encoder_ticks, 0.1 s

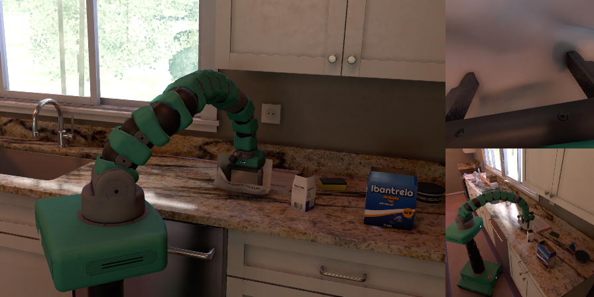R joints 8 20 -28 12 28 22 -13, 595 301 14, 0 1 -100, -68 73 1, 109. Torso joints 422. Camera -260 -1191 619, 44 86 -26, 89 -45 3
2144,2275,1733,2179,2364,2294,1905,109,422

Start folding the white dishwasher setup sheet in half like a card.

2143,2275,1733,2179,2360,2293,1908,110,422
